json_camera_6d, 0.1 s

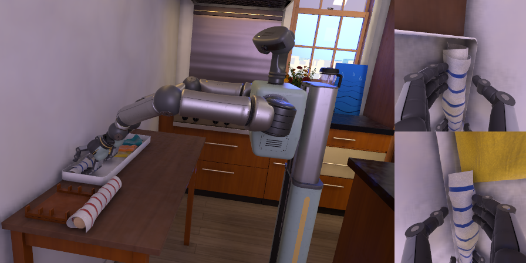R -470 98 1375, -73 63 27, 67 74 11, 46, tips 0 -32 145, 23 31 147, 0 31 146, -23 31 147. L -493 142 1209, -74 61 28, -66 -75 -10, 47, tips 0 33 145, 23 -31 147, 0 -32 147, -23 -31 147. Base. Camera 545, 8 -96 -27
{"right": {"position": [-0.470, 0.098, 1.375], "rotation": [0.132, -0.258, 0.957, 0.669, 0.736, 0.106], "gripper": 0.046, "thumb": [0.000, -0.032, 0.145], "index": [0.023, 0.031, 0.147], "middle": [0.000, 0.031, 0.146], "ring": [-0.023, 0.031, 0.147]}, "left": {"position": [-0.493, 0.142, 1.209], "rotation": [-0.147, 0.256, -0.955, -0.656, -0.748, -0.100], "gripper": 0.047, "thumb": [0.000, 0.033, 0.145], "index": [0.023, -0.031, 0.147], "middle": [0.000, -0.032, 0.147], "ring": [-0.023, -0.031, 0.147]}, "base": [0.000, 0.000, 0.000]}

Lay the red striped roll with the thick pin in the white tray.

{"right": {"position": [-0.474, 0.098, 1.376], "rotation": [0.134, -0.262, 0.956, 0.655, 0.747, 0.113], "gripper": 0.046, "thumb": [0.000, -0.032, 0.145], "index": [0.023, 0.031, 0.147], "middle": [0.000, 0.031, 0.146], "ring": [-0.023, 0.031, 0.147]}, "left": {"position": [-0.496, 0.141, 1.209], "rotation": [-0.147, 0.257, -0.955, -0.652, -0.752, -0.102], "gripper": 0.047, "thumb": [0.000, 0.034, 0.145], "index": [0.023, -0.032, 0.147], "middle": [0.000, -0.031, 0.147], "ring": [-0.023, -0.031, 0.147]}, "base": [0.000, 0.000, 0.000]}
